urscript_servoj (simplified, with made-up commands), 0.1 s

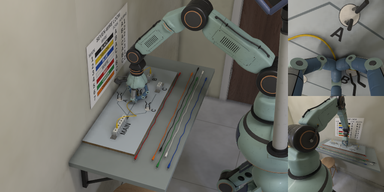R joints 4 46 86 1 40 85, 546 -43 15, -1 0 -100, 1 -100 0, 0, tips 0 -7 134, 7 4 134, -6 4 134. Torso joints 274. Base. Camera -9 1444 1254, 26 -75 -61, -94 -34 2
servoj([0.0736, 0.8057, 1.5049, 0.0117, 0.6998, 1.4788])
rq_move(255)
set_thumb([0.000, -0.007, 0.134])
set_index([0.007, 0.004, 0.134])
set_middle([-0.006, 0.004, 0.134])
set_torso([0.274])
set_base([0.000, 0.000, 0.0000])

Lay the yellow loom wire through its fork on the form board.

rq_move(224)
set_thumb([0.000, -0.019, 0.135])
set_index([0.016, 0.009, 0.133])
set_middle([-0.016, 0.009, 0.133])
